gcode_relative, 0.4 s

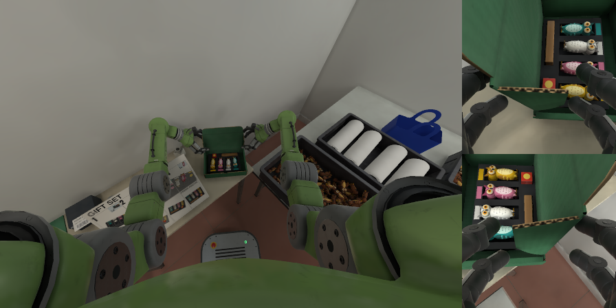R 614 -127 956, 12 70 -71, 99 -5 12, 67, tips 18 -43 146, 18 40 147, -18 38 146, -18 -38 147. L 615 94 956, 11 -70 -71, -99 -3 -12, 64, tips 18 41 146, 18 -39 147, -18 -39 147, -18 38 147. Base. Head -5 58. Camera 104 -6 1655, 53 -5 -85, -9 -100 0

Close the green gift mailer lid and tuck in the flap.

T1 G91 G1 X-4.3 Y-2.3 Z0.4 A0.0 B0.0 C0.0 S62.6
T1 M100 (index) 0.0 -1.0 0.1
T2 G91 G1 X-4.1 Y1.7 Z0.5 A0.0 B0.0 C0.0 S62.6
